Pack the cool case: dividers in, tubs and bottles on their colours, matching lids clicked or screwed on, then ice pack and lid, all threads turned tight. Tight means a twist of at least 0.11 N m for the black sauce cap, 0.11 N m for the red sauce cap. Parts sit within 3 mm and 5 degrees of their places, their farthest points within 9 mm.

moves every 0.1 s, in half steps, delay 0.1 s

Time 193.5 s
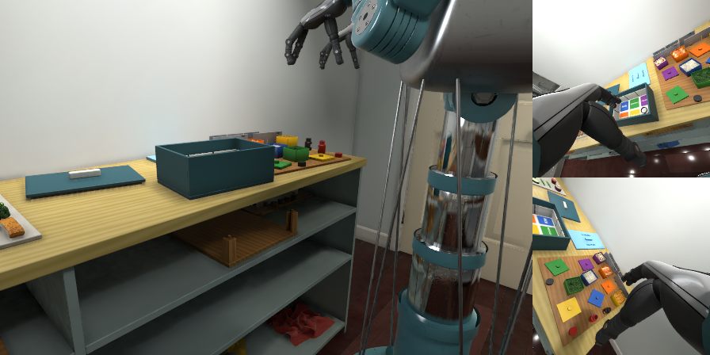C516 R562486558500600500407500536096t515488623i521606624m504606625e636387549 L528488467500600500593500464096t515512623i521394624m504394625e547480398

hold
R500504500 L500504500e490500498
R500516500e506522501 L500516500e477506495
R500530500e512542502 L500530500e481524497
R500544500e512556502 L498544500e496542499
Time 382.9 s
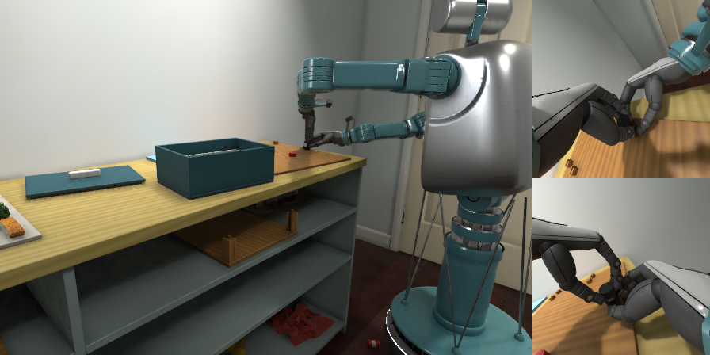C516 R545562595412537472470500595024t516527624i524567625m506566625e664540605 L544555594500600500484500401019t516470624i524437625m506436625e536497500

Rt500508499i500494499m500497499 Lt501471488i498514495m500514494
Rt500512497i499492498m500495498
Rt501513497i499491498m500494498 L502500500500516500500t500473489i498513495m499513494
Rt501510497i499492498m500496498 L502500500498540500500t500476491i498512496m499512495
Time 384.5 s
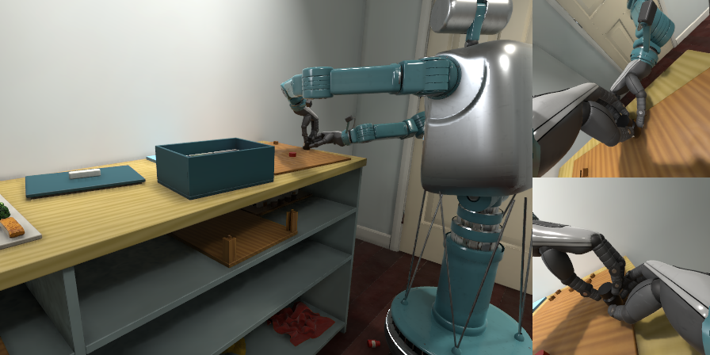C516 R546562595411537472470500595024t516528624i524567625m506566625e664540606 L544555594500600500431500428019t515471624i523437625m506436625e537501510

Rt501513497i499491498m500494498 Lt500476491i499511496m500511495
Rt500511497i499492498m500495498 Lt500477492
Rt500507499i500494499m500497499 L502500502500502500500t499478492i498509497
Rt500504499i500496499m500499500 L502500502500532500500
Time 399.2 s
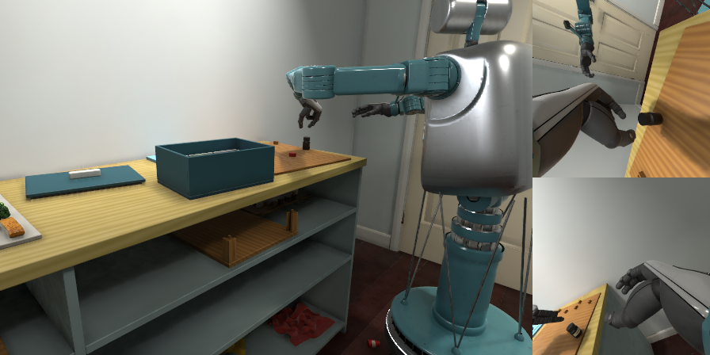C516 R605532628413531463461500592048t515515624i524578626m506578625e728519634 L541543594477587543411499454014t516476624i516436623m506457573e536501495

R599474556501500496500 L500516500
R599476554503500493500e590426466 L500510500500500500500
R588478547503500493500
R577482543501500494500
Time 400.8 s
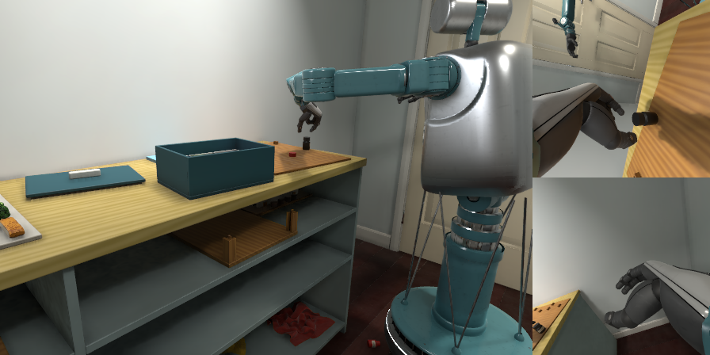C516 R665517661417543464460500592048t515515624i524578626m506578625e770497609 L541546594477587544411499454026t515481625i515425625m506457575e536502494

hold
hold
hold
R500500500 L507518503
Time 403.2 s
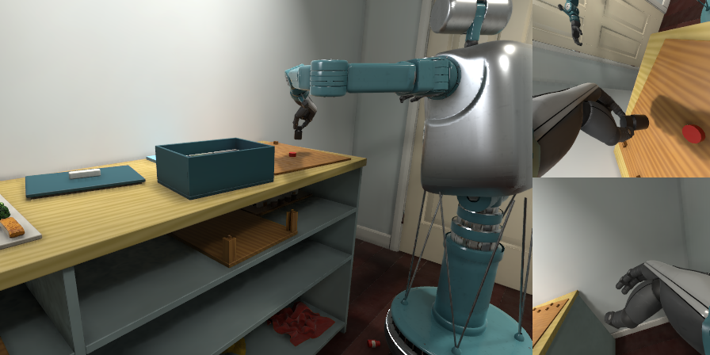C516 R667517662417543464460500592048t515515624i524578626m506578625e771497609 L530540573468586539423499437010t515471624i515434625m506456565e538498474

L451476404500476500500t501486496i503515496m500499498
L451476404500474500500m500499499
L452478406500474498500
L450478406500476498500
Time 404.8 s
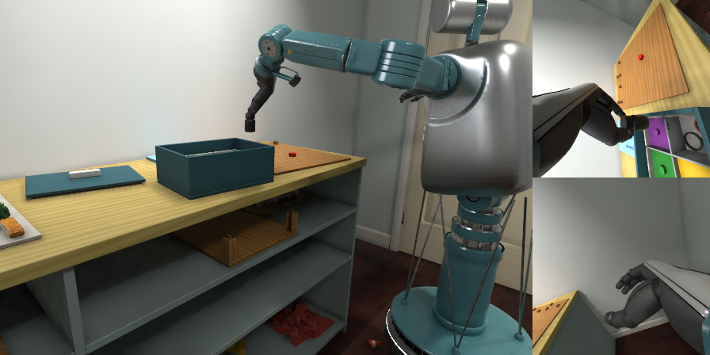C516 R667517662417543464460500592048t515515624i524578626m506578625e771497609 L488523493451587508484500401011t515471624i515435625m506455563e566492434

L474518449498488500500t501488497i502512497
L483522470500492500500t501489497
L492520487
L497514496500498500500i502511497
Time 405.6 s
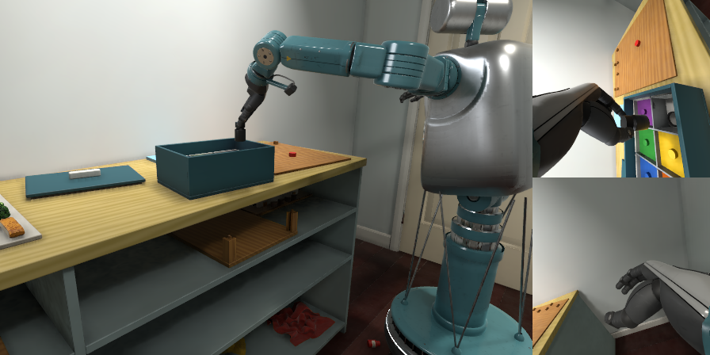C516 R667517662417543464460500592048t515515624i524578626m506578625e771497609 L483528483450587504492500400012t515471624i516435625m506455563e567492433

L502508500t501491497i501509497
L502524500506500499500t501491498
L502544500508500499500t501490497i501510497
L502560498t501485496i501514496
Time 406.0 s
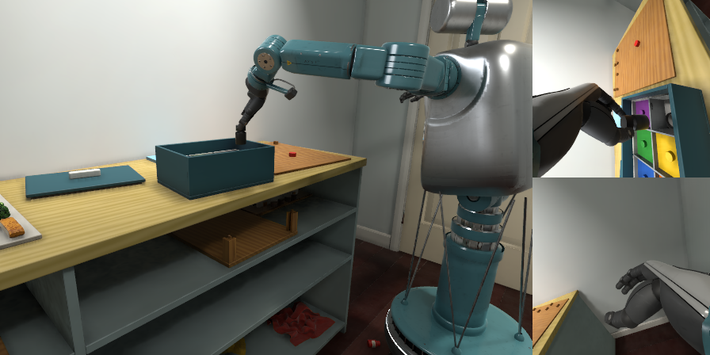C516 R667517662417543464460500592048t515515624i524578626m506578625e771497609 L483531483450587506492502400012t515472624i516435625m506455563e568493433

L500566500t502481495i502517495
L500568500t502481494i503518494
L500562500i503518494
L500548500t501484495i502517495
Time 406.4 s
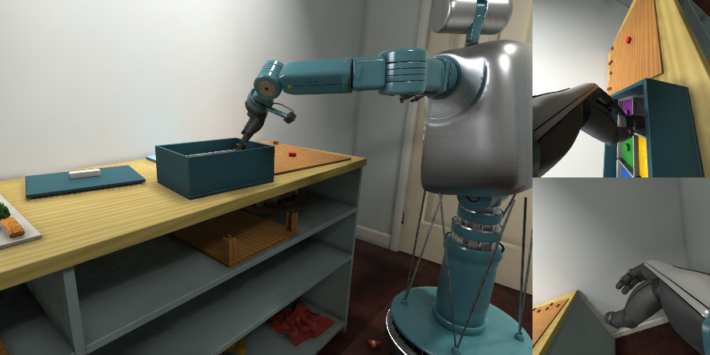C516 R667517662417543464460500592048t515515624i524578626m506578625e771497609 L483545483451587507492503400011t515470624i516434625m506455563e568496432

L500534500t501485496i501516495
L500522500t501486496
L500516500t501487496i502514496
L500512500t501488497i502513497
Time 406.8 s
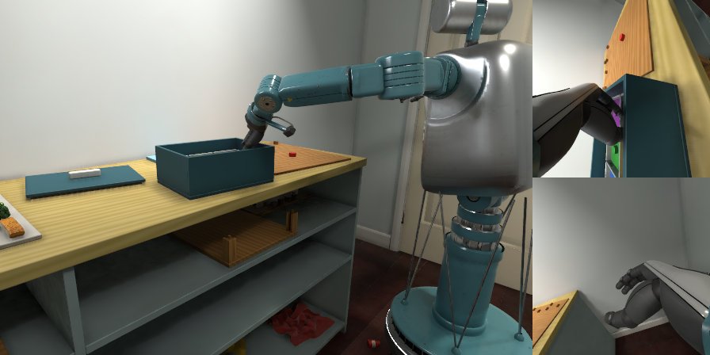C516 R667517662417543464460500592048t515515624i524578626m506578625e771497609 L483552483451587507492503400011t515471624i515434625m506455563e567497433

L502510500t501489497i502512497
L502508500t501490497
L500506500t501491498i502510497
Lt500492498i501509498
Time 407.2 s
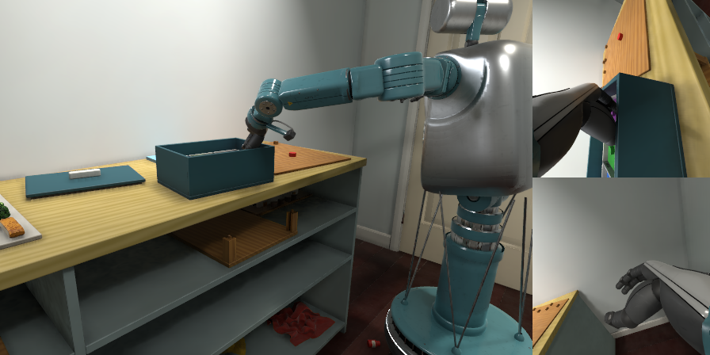C516 R667517662417543464460500592048t515515624i524578626m506578625e771497609 L483554483451587507492503400011t515471624i515434625m506455563e567498433

L500502500
Lt501489497i502511497
Lt501490498i502511497
Lt501491498i502510497
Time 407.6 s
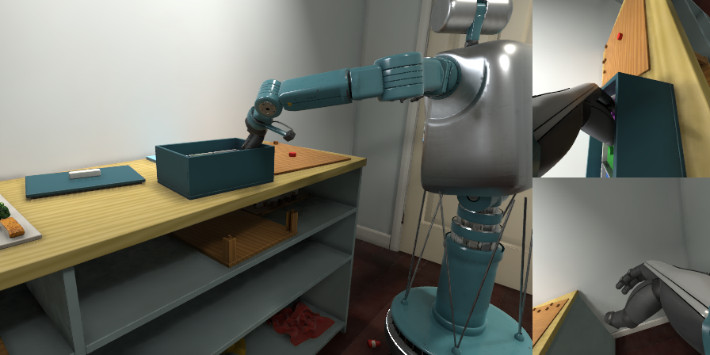C516 R667517662417543464460500592048t515515624i524578626m506578625e771497609 L483554483451587507492503400011t515471624i516434625m506455563e567498433

Li501510497
hold
Lt501492498i501508498
Lt500497499i500503499
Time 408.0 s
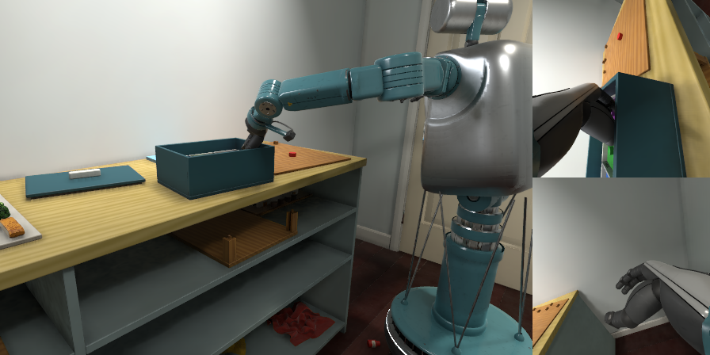C516 R667517662417543464460500592048t515515624i524578626m506578625e771497609 L483554483451587507492503400012t515471624i516434625m506455563e567498433

L502498500t500501500i500499500
Lt500501500i500499500
Lt500502500i500498500
L502494500t500503500i500498500
L506490497t500507500i500495500m500500502
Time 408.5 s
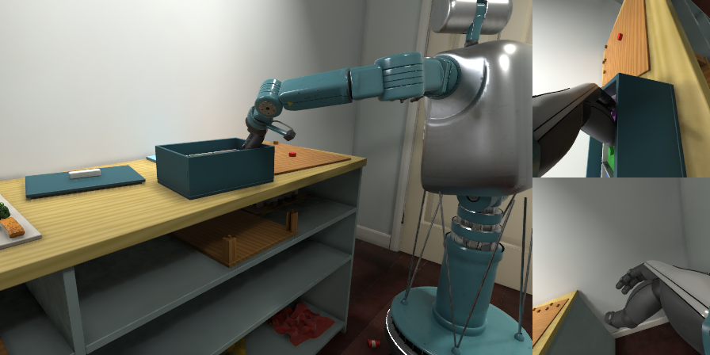C516 R667517662417543464460500592048t515515624i524578626m506578625e771497609 L483554483451587507492503400014t514473624i515432625m506455563e567498433

L512482496t501507500m500501506
L514474496t501507500m500500506
L510460497t502505500m500500506
L504448499t501501500m500500505
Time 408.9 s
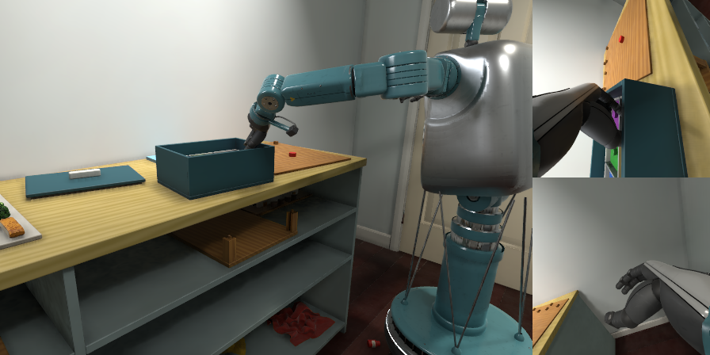C516 R667517662417543464460500592048t515515624i524578626m506578625e771497609 L485551483451587506492503400022t514479624i515428625m506456567e569497432

L500442502t500499500m500501504
L500444502t500498500m500501503
L500464500
Lm500500501
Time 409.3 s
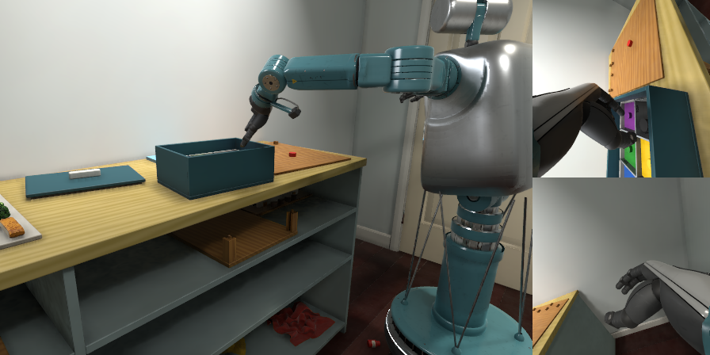C516 R667517662417543464460500592048t515515624i524578626m506578625e771497609 L486539483451587507492503400024t515480624i515427625m506457573e570494431

hold
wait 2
Lt500501501i500498501m500500501
Lt499507502i501490502m499499512
Lt499519501i504480501m498489532
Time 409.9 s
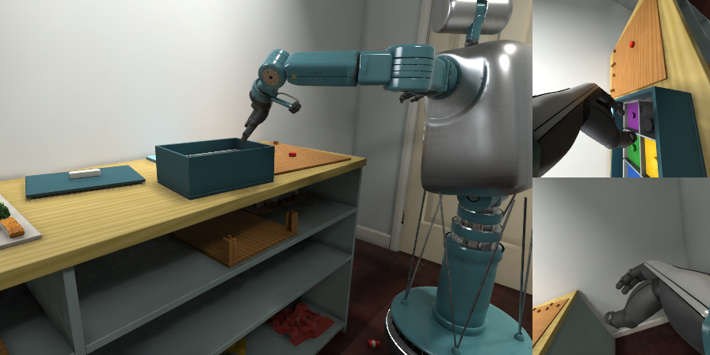C516 R667517662417543464460500592048t515515624i524578626m506578625e771497609 L486538483451587507492503400023t516480624i515426626m506457574e570494431

Lt500527499i504477499m498461546
Lt500524497i506478497m501439536
Li505487497m502452516
Lm502473501
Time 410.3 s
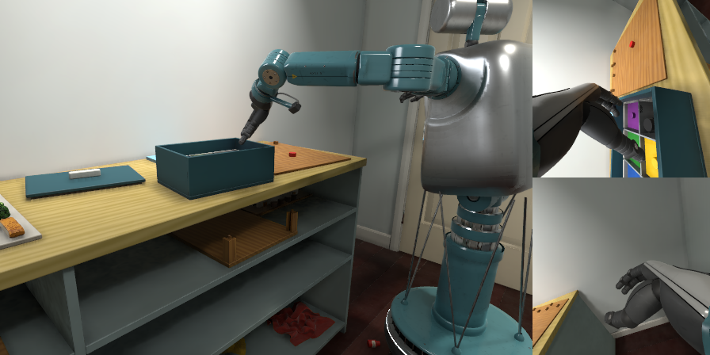C516 R667517662417543464460500592048t515515624i524578626m506578625e771497609 L486538483451587507492503400081t515506625i520400626m504421624e570494431

Lm501491499
Li501499500
hold
L498498500500498500500t500492501i500509501m500505500
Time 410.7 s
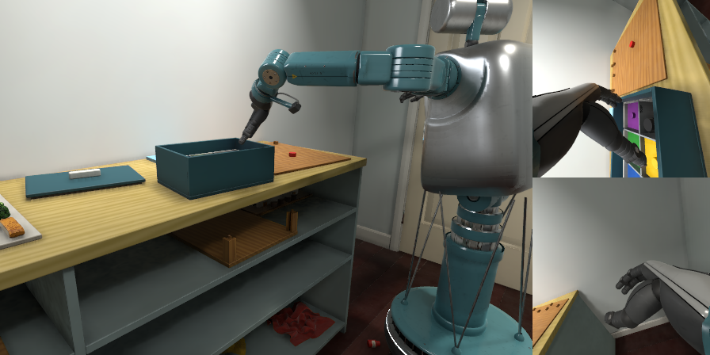C516 R667517662417543464460500592048t515515624i524578626m506578625e771497609 L486538483451587507492503400096t515512623i524394624m506394625e570494431

L496490501500494500500t500486501i500515501m500510500
L494484501500486498500t500485501i500514501m500512500
L490484500501478496500t500488500i500512500m500512500
L486488498501472494500t500488500i500512500m500512500e498490502
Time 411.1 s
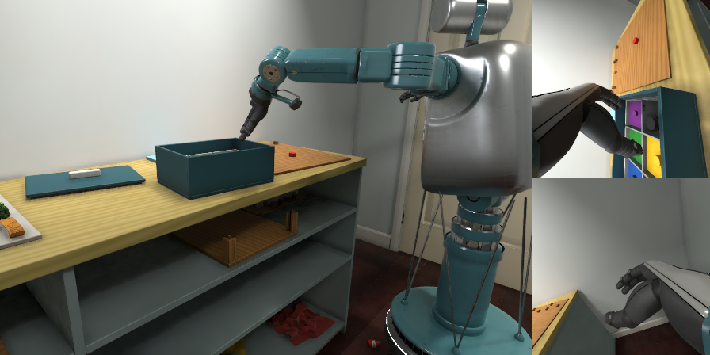C516 R667517662417543464460500592048t515515624i524578626m506578625e771497609 L485535483451587503499503400075t515497624i524409625m506405625e571493431

L484492498501468492500t500487500i500512500m500512500
L482492499503464491500t500488500i500512500m500512500
L482492499503462491500t500490500i500512500m500512500
L482494499503462493500t500491500i500512500m500512500
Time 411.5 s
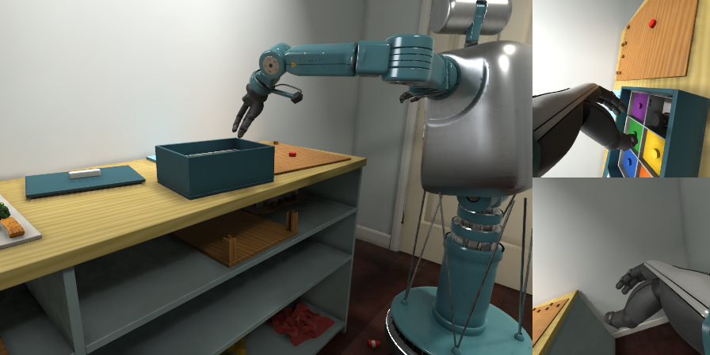C516 R667517662417543464460500592048t515515624i524578626m506578625e771497609 L481534482457590493523504403045t515482624i524425625m506420625e570490432

L482496499503462493500t500491500i500512500m500512500
L481496497503462493500t500490500i500506500m500512500
L481496497505462493500t500499500i500501500m500501500
L481498497505462493500t501494499i499505499m500503499
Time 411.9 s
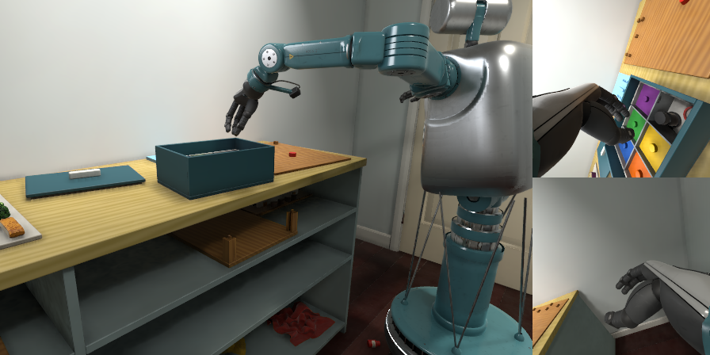C516 R667517662417543464460500592048t515515624i524578626m506578625e771497609 L478533481465592484549504413021t515472625i524437626m506435625e568485434

L481498497505462493500t500498500i500502500m500504500
L481498497505462493500t501496499i500502499m500502499
L481498497507462495500t500501500i500499500m500500501
L481498495507462495500t500498500i500501500m500501500
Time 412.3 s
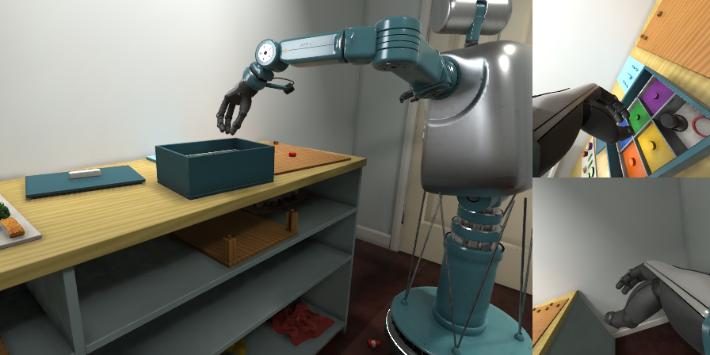C516 R667517662417543464460500592048t515515624i524578626m506578625e771497609 L474532480475595479571504429015t515468624i524440625m506437625e565482437

L481498497508462497500t501491498i499504499m500505499
L481500497508462497500t500501500i500499500m500501499e482510513
L481500495508462497500t500502501m500500501
L481500495508464497500m500499501
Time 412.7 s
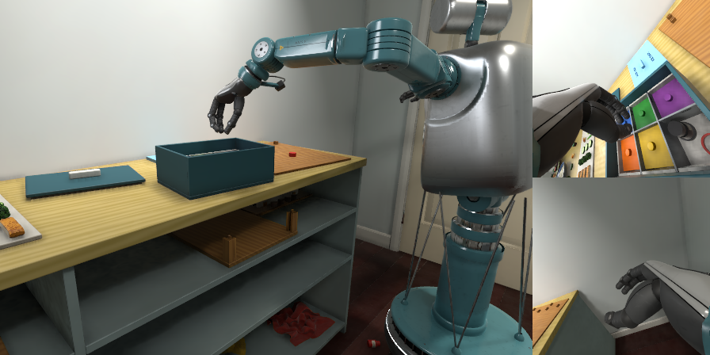C516 R667517662417543464460500592048t515515624i524578626m506578625e771497609 L470532479483596479587505452011t516466623i523440625m506439624e561482439

L481500495508464497500
L481500495508462497500
L481500497508462499500
L481500497508462499500
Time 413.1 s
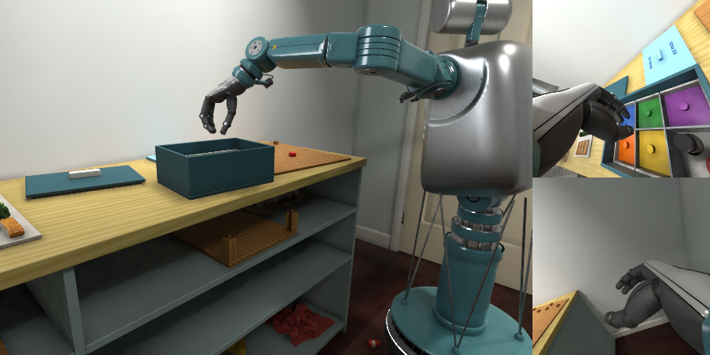C516 R667517662417543464460500592048t515515624i524578626m506578625e771497609 L467532478491598481597504477015t515468625i524438625m506438625e557485443

L481500495508462501500
L483502494508464501500
L483502494506464501500
L483502494506462501500
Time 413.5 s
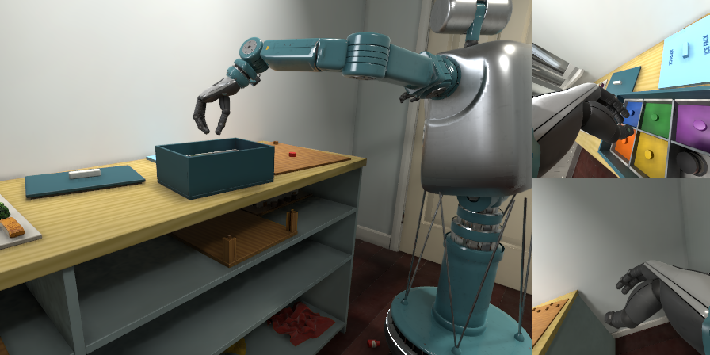C516 R667517662417543464460500592048t515515624i524578626m506578625e771497609 L463533477496599486600505504015t515468625i524438625m506438625e553487447

L483504496509462503500
L483504494509462503500
L483506494507464503500
L481508495507464503500
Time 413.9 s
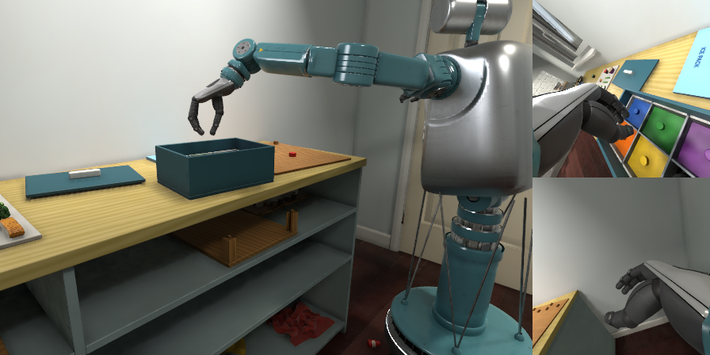C516 R667517662417543464460500592048t515515624i524578626m506578625e771497609 L460533476498600491595505532015t515468625i524438625m506438625e549491452

L481508497507462505500
L483510496507464505500
L485516496505466505500
L489526496505472503500
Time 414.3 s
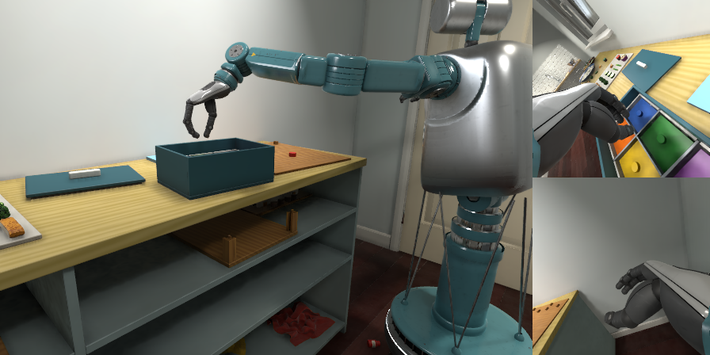C516 R667517662417543464460500592048t515515624i524578626m506578625e771497609 L456535476497600495585505553015t515468625i524438625m506438625e544496459

L493540497502482502500
L496548499500492502500
L498542500
L500528500
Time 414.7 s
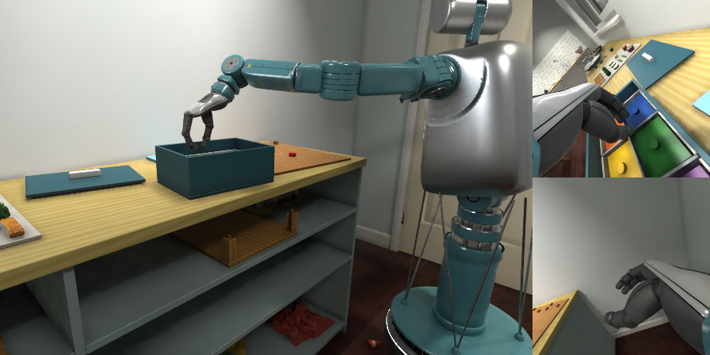C516 R667517662417543464460500592048t515515624i524578626m506578625e771497609 L454544475496600496576506565015t515468625i524438625m506438625e543499463

hold
hold
hold
L502514500
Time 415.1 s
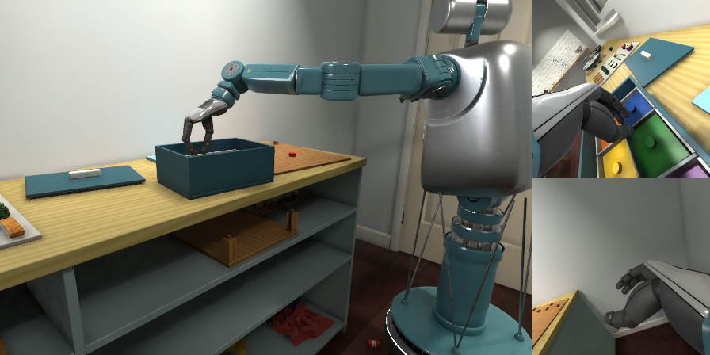C516 R667517662417543464460500592048t515515624i524578626m506578625e771497609 L455546475495600496576506565015t515468625i524438625m506438625e543500462

L502526500
L500530500
L500524500t500496500i500502501m500503500
L500514500t500494500i500504501m500505500
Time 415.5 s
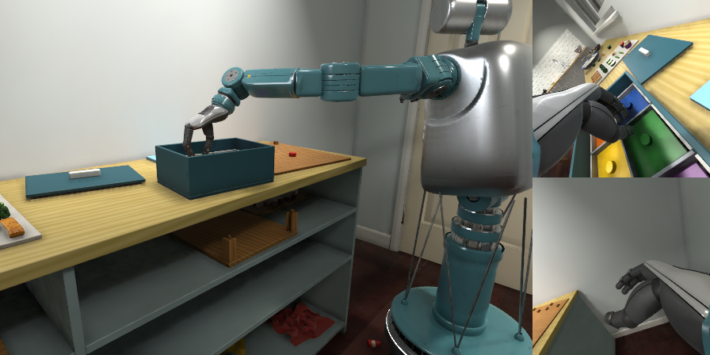C516 R667517662417543464460500592048t515515624i524578626m506578625e771497609 L455551475496600496576506565015t515468625i524438625m506439625e543501462

L500508500t500494500i500505500m500505500
Lt500494500i500507500m500506500
Lt500494500i500507500m500506500
Lt500495499i500505499m500502499
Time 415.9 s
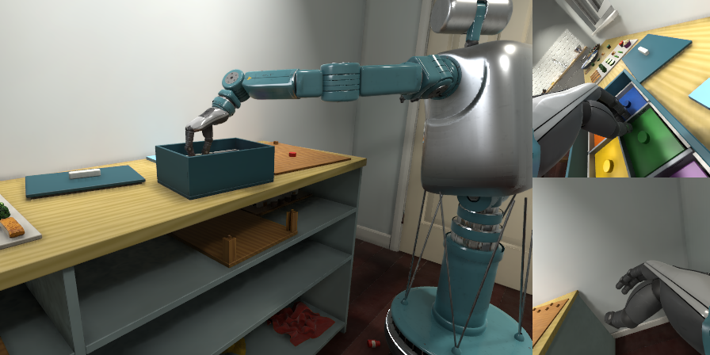C516 R667517662417543464460500592048t515515624i524578626m506578625e771497609 L455552475495600496576506565005t515463625i524443626m506444626e543501462

Lt501486494i498507496m499506496
Lt504468483i496515492m498515491
L500504500t507454468i494524486m498523485
L500500500t508454467i494525486m499524484
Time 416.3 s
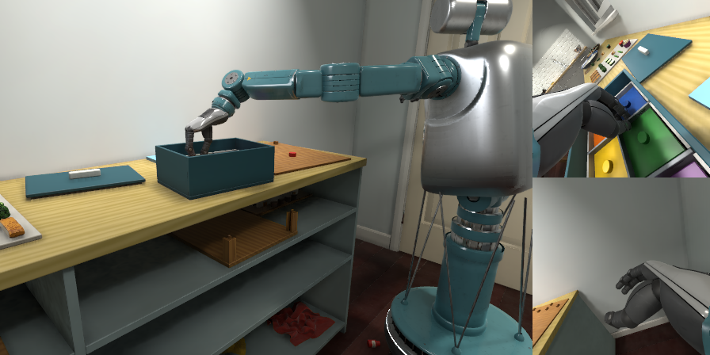C516 R667517662417543464460500592048t515515624i524578626m506578625e771497609 L455552475496600496576506565000t515459624i523446625m504446625e543501462

L500496498
L500490500
L500484500
L500478500
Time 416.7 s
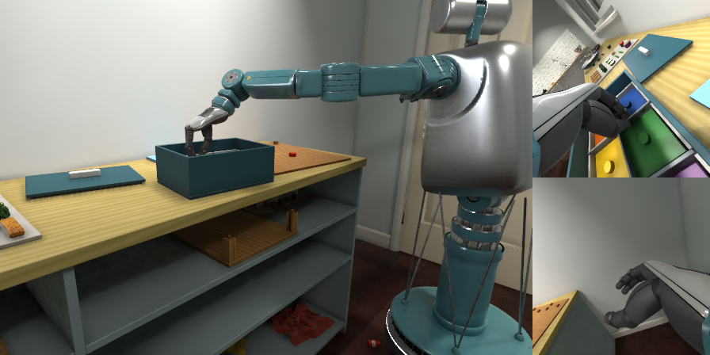C516 R667517662417543464460500592048t515515624i524578626m506578625e771497609 L455551475496600496576506565000t515458623i524446625m506446625e543501462

L500476500
L500476502
L500478502
L500482502
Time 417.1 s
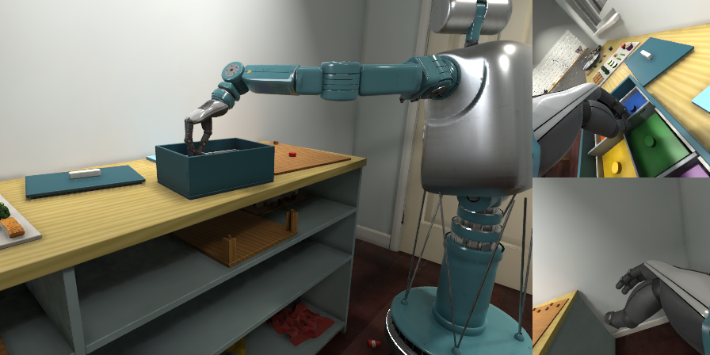C516 R667517662417543464460500592048t515515624i524578626m506578625e771497609 L455547475495600496576506565000t515458623i524446625m506446625e543500462

L500488500
L500494500
hold
hold
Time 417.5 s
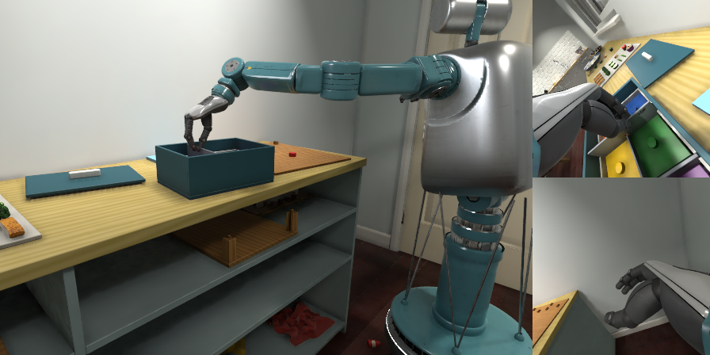C516 R667517662417543464460500592048t515515624i524578626m506578625e771497609 L455544475495600496576506565000t515458623i524446625m506446625e543500462

hold
R491502493500498500500t500506500i500494500m500495501 L502490500498500500500
R480502487t500512500i500488500m500490501 L504480499496500503500
R466504479498498502500t500512500i500487500m500488500 L502470500
R459506472498496502500t500511500i500494500m500489500 L502466500
